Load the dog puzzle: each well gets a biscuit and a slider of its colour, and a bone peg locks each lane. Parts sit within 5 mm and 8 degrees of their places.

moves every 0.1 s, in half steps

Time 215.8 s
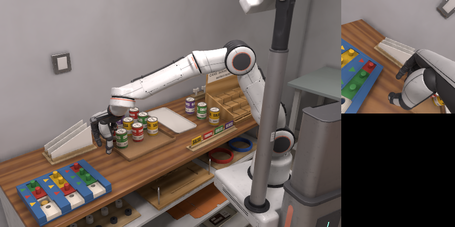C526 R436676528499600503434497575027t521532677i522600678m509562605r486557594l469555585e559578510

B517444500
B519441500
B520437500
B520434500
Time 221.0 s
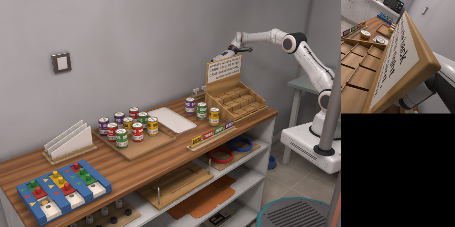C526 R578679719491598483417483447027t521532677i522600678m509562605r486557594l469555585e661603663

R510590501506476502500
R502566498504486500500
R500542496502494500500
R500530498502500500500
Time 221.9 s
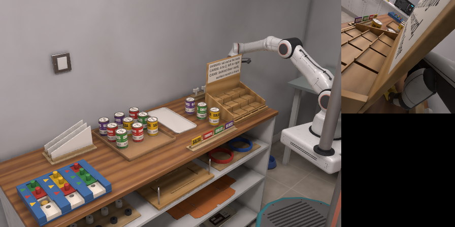C526 R578694719492599485422484440027t521532677i522600678m509562605r486557594l469555585e658611667

hold
R502498496
R502498494
hold
hold
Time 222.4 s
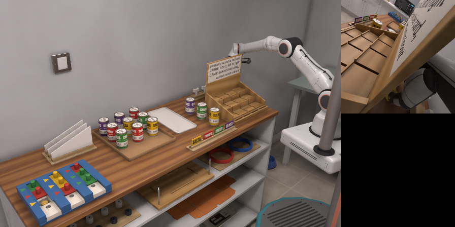C526 R578695719492599485422484440027t521532677i522600678m509562605r486557594l469555585e658610667

hold
R504504500500498500500t500506500i499494500
R506510502
R506514502t500506500i500494500
R504512500t500505500i501493500
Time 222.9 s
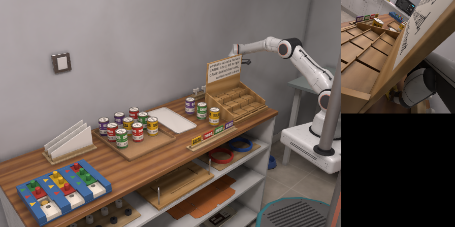C526 R579697719492599485422484439019t522538677i521595679m509562605r486557594l469555585e658611667

R502510498t500505500i501493500
R502508498t500505500i500493500
R502506498t500505500i500493500
R502502500t499505500i500493500
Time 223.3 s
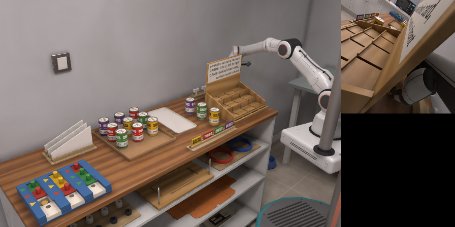C526 R579699719492599485422484439008t522544677i522586679m509562605r486557594l469555585e658612668

R502500500t500505500i501493500
Rt500505500i501493500
Rt500504499i501495498r500500499
Rt500507497i501491496m500500496r500500496l501501497
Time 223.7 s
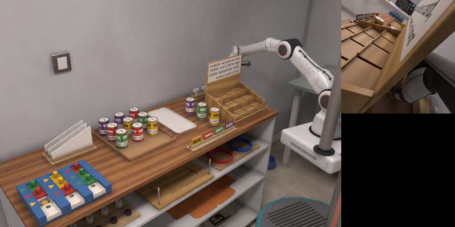C526 R579699719492599485422484439003t521547678i523582680m509562605r486557594l469555585e658612668

Rt501511496i502489495m500499495l501501496
Rm500500495r500500496
R502492498m500500495r500500496l501501496
R502486498t501510497i501490497m500500496r500500496
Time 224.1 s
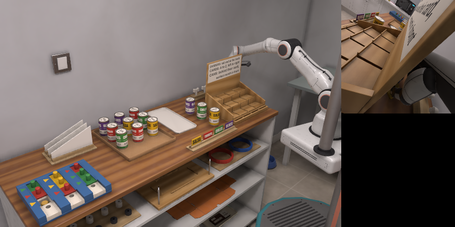C526 R579699719492599485422485439003t521547676i523581678m509562599r486557589l470556580e658612668

R502476500m500500496r500501496l501501497
R502464502500500502500m500500496r500501496l500501497
R502444502502502506500
R500428504503502510500m500500496r499501496l500501497
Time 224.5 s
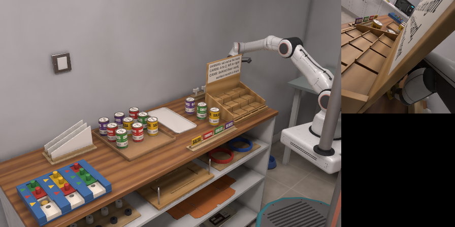C526 R579692719490598486422483440003t521547676i523581678m509562594r486558584l470558576e659609666

R496402504503502514500
R494384502503504518500m500501496r499501497l500501497
R488374499503504518500
R482374495503504516500m500501498r500502498
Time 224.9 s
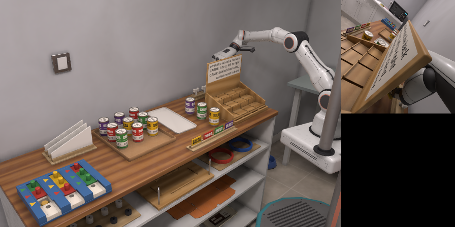C526 R577671720480597488423477441003t521547676i523581678m509563591r486559581l469559573e663601662

R475378488501504514500
R471380480501504514500
R468384468503502512500
R467386456503502510500
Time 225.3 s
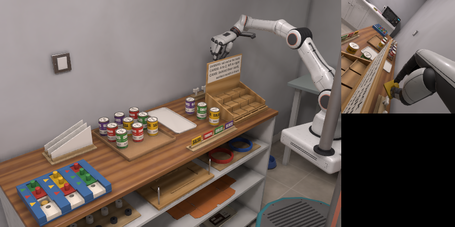C526 R570645718470595491424470442004t521547676i523581678m509564590r486560579l469559572e664595657

R470394440501502508500
R475402425500502506500
R484420409
R497436396
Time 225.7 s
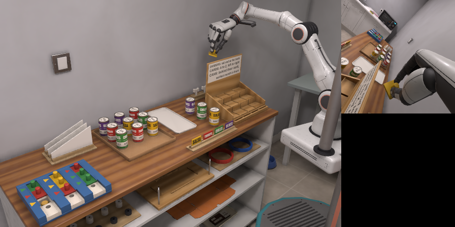C526 R563621701466594492425467443004t521547676i523581678m509564590r486560579l469559572e666586645

R512456383498498498500
R528478380498498496500
R537508387497498492500
R543530391497496490500
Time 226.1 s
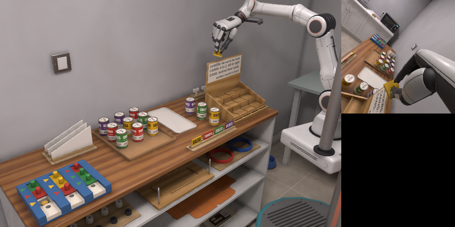C526 R566616679467594492424469443004t521547676i523581678m509564590r486560579l469559572e677573625

R544558405497496486500
R542580415495496484500
R532596436495494482500
R525608454495494482500
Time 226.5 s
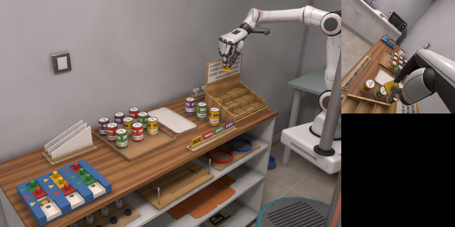C526 R575630659477597489423475442004t521547676i523581678m509564590r486560579l469559572e685569614

R516606471495494482500
R509600481495496484500
R503578490497496486500
R504554496497498492500
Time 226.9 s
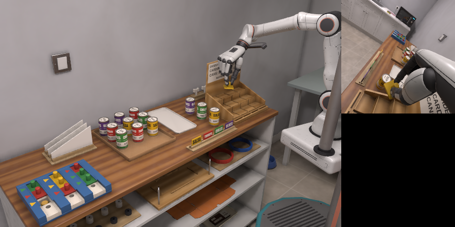C526 R578655652490598486422484439004t521547676i523581678m509564590r486560579l469559572e680571617

R504534498t502510497r499501500
R502524500500500500500
R502510500
hold
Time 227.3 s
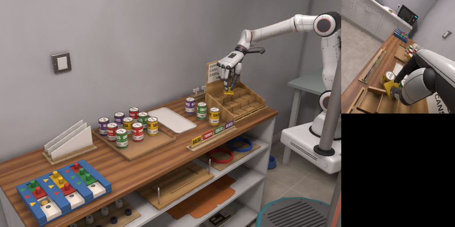C526 R579661652492599485422484439004t522547676i523581678m509564590r485561580l469559572e678571619

hold
hold
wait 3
R504498502
hold
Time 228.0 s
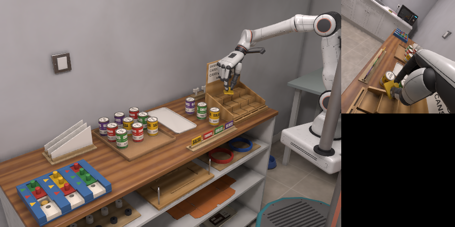C526 R579660652492599485422484439004t522547676i523581678m509564590r485561580l469559572e679571619

hold
hold
B499502500
B498506500
B497512500
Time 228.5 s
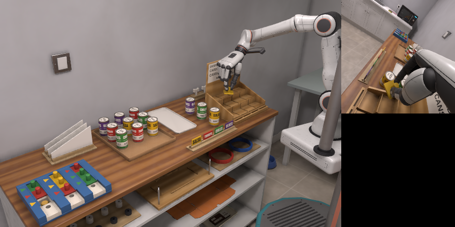C526 R578660652492598485422484439004t522547676i523581678m509564590r485561580l469559572e678571618

B495519500
B493526500
B491532500
B490538500
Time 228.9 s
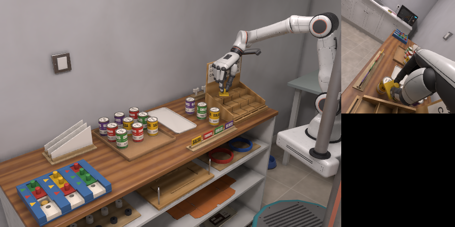C526 R570660644491598485422484439004t522547676i523581678m509564590r485561580l469559572e670571611

B488543501
B487548501
B486552500
B485557500
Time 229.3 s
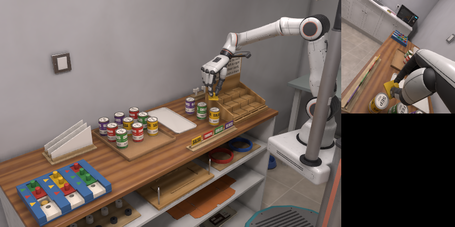C526 R554660630492598485422484439004t522547676i523581678m509564590r485561580l469559572e654571597

B483562500
B482564501
B482566501
B482567500
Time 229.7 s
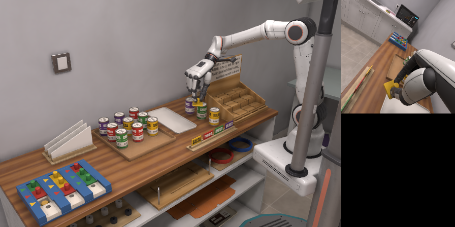C526 R531660611492598485422484439004t522547676i523581678m509564590r485561580l469559572e631571578

B481569500
B480569501
R502498498 B480570501
B481569500
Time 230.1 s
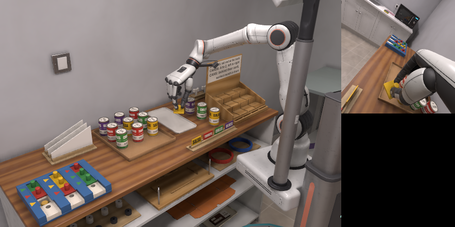C526 R508660590492599485422484439004t522547676i523581678m509564590r485561580l469559572e608571557

B482567500
B482566500
R504498500500500500500 B483565500
B484561501
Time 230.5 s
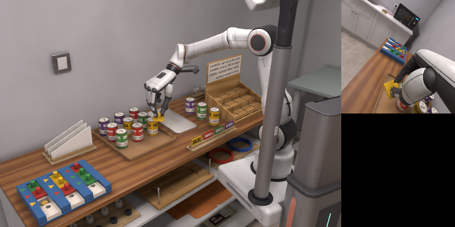C526 R485660570492599485422484439004t522547676i523581678m509564590r485561580l469559572e585571538

B484557501
B485553500
B487548500
B489542500
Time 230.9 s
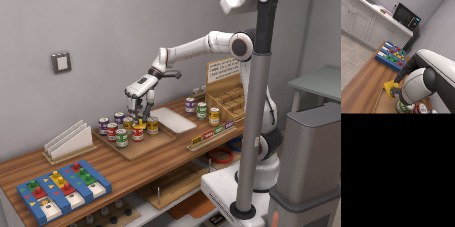C526 R466660554492599485423485439004t522547676i523581678m509564590r485561580l469559572e566571521

B490537500
B491532500
B492527501
B494520501
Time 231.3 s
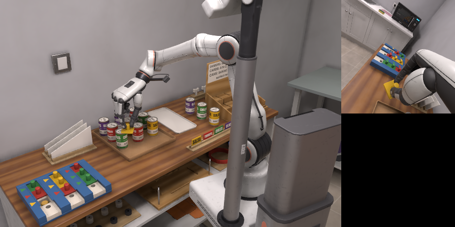C526 R455660544492599485423485439004t522547676i523581678m509564590r485561580l469559572e555571512

B496513500
B499506500
hold
hold
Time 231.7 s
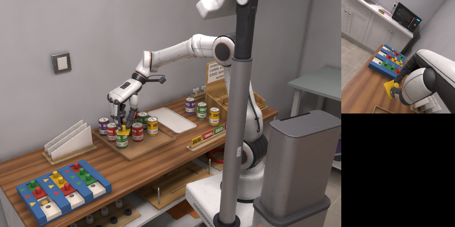C526 R452660542492599485423484439004t522547676i523581678m509564590r485561580l469559572e552571509

hold
hold
R497492488
R492488476500502500500
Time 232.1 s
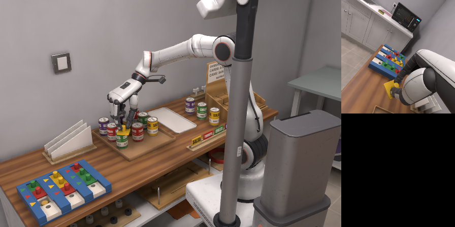C526 R452660541492599485423484439004t522547676i523581678m509564590r485561580l469559572e552571509

R485488461500506500500
R476490445500512500500
R467492422502518500500
R460496404502522502500
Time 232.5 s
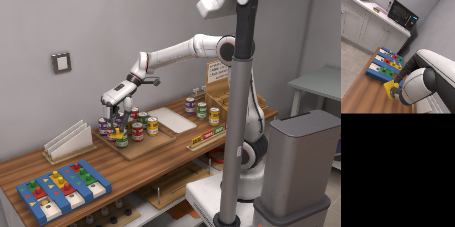C526 R447659532492599485419485444004t522547676i523581678m509564590r485561580l469559572e556569503

R453498395502524502500
R453500391500526502500
R453502391500526502500
R453506393500526504500
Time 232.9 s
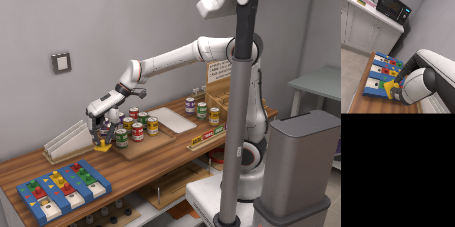C526 R436659507491599488409488461004t522547676i523581678m509564590r485561580l469559572e561568496

R451510391500526504500
R453512395500526504500
R458512405500522504500
R465512418500518504500
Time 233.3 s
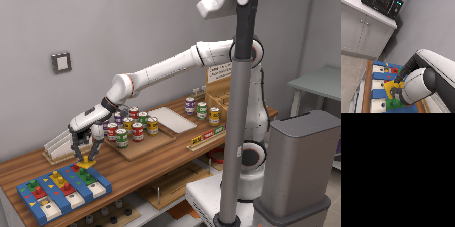C526 R426662487490599491403488477004t522547676i523581678m509564590r485561580l469559572e560568493

R467514426500518502500
R469516432500516502500
R472520436500516502500
R472520440500514502500
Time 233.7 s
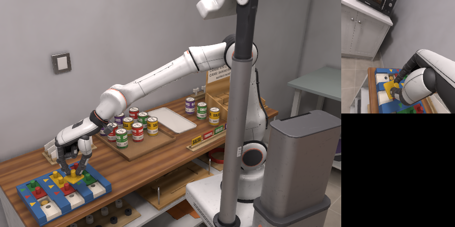C526 R419666471489599493401489489004t522547676i523581678m509564590r485561580l469559572e554569491

R474524442500514502500
R476532445500514502500
R476534447498514502500
R479542449498516502500
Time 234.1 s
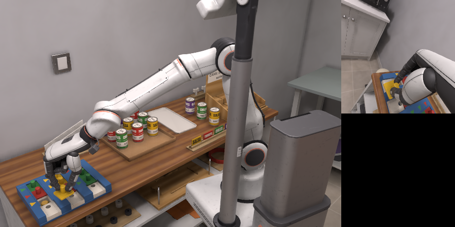C526 R412674457488599495401489501004t522547676i523581678m509564590r485561580l469559572e545571486

R481554455500518502500
R486562463500516500500
R491552479500512500500
R495538492500508502500
